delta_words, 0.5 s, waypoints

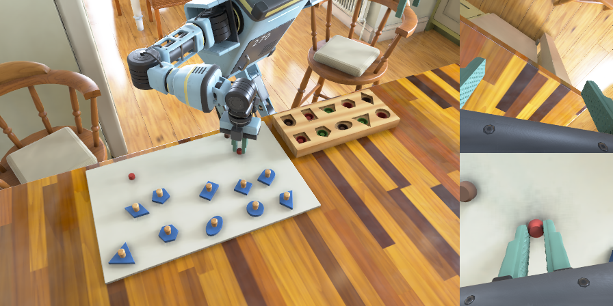R 30 820 759, 0 100 0, 95 0 -30, 17. L 630 607 1238, 0 100 0, 73 0 69, 110. Base. Camera 853, 0 74 67, 100 0 0

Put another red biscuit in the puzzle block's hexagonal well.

R right 8 up 28 away 5 tipaway 0 close 2
